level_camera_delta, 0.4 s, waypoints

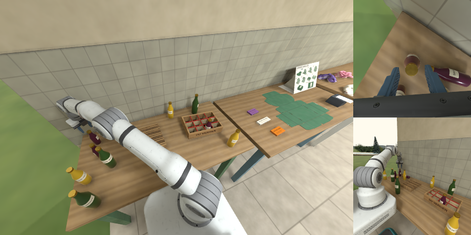R -595 601 498, -17 98 10, 50 0 87, 46. Base. Camera 769, 0 71 71, 100 0 0

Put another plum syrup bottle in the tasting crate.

R499542499
